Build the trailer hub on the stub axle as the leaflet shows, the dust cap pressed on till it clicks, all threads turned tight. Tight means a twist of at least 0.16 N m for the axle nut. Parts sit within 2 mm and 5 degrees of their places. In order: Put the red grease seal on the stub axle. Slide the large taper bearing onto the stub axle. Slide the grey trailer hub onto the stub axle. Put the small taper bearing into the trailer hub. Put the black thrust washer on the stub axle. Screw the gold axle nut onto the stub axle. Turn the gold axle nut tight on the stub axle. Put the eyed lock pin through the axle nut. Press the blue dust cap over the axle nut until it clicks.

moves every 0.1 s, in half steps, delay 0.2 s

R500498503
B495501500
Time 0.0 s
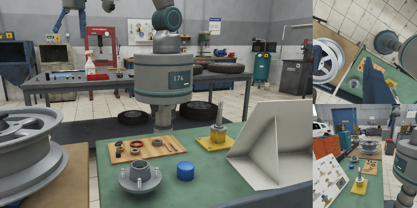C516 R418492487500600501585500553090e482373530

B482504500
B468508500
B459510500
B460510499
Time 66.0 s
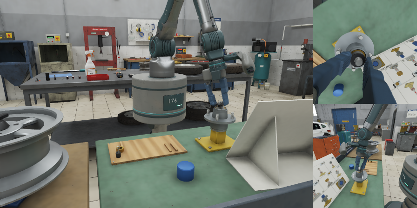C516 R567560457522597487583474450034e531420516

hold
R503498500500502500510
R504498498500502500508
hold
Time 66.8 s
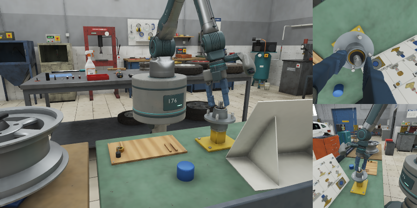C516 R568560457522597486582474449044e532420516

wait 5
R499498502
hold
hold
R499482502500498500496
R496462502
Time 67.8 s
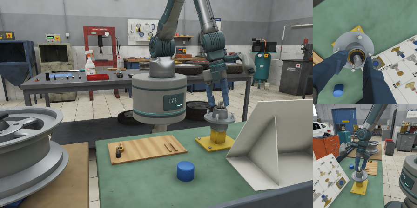C516 R568560457522597486582474449042e531420516

R489450502
R476450500
R444462492500500503500
R413476484502498504500
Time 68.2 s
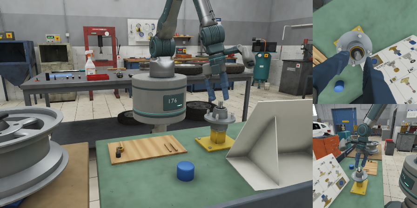C516 R565551457522597486583474450038e528416521

R392492482504496505500
R385502481504494505500
R382508482504494508500
R382514482503494510500
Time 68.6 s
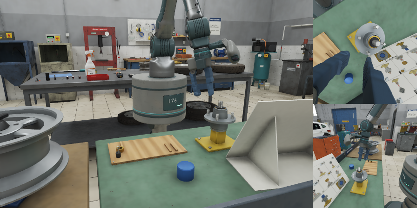C516 R544548453520597489585477452038e518414521

R384520483503494510500
R384522483505492511500
R384526483505492511500
R387530482505492511500
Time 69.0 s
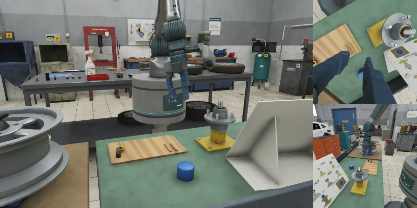C516 R519552449514599493588484456038e508417515

R387536485505492511500
R388540484503494512500
R391544483502494511500
R394550483502494511500
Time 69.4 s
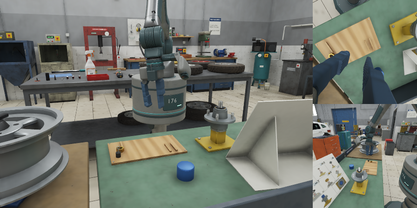C516 R494560445508600497591491460038e498423507

R397558485503494510500
R406566486501494508500
R427574489500496507500
R449574493500496507500
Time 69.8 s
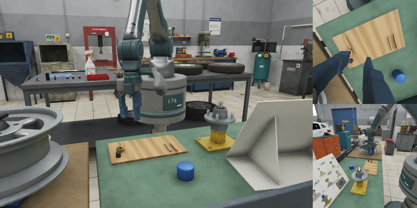C516 R472572441503600500593497464038e487434498

R470560498
R487540501
R498518503
R502504501
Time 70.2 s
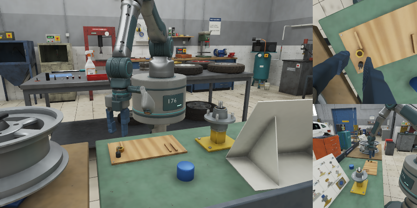C516 R465586440500600500594500466038e482443491

hold
hold
R499512502500498500500
R499526502500496500500
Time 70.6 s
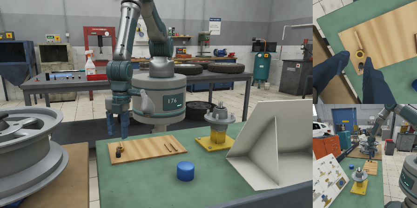C516 R465586440500600500594500466038e482444491

R499542502500496500500
R499548502
R499546504500498500500
R500534503
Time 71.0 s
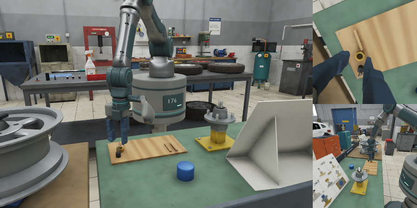C516 R464595440500600501595500468038e480450487

R498520503
R496510505
R498502503
hold
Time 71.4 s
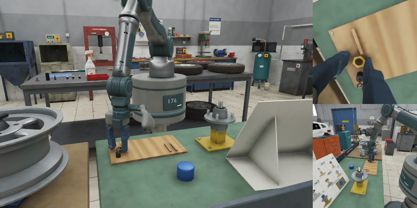C516 R464601440500600501595500469038e479455485

hold
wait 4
R500498503499500502462
hold
hold
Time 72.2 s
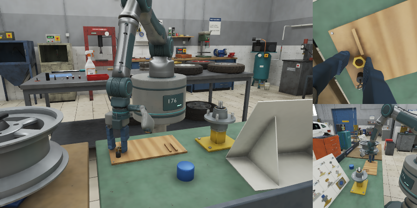C516 R464601440500600500595500469038e479455485

hold
hold
hold
hold
hold
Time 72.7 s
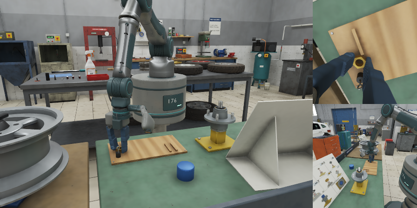C516 R464601440499600500595501469026e479455485

R502478501500498500500
R503454502500494500500
R511428505500484500500
R524410508500470500500
R545400513501452498500
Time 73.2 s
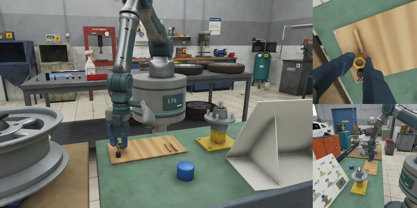C516 R465593440499600500597501475026e481448488

R564402517501438498500
R573416518500430500500
R576430521503428500500
R576442521503428500500
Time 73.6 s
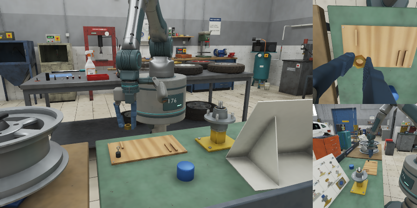C516 R477573443499600499598501518026e490432498

R576450521501426498500
R576456521501426498500
R576460521501428498500
R578464519500428500500
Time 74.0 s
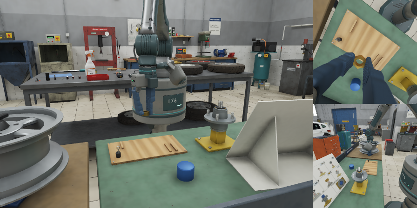C516 R493562447499600499574501567026e500424506

R578468519500426500500
R576472521500426500500
R578472522501428498500
R581474521503428500500
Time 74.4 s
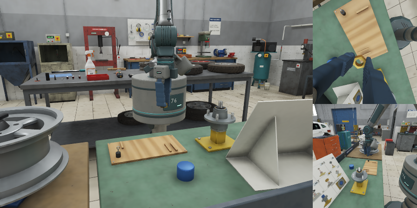C516 R510556450499600499528501596026e509419512

R585476522500428500500
R590478523500428500500
R593478525501428498500
R602480527501428498500
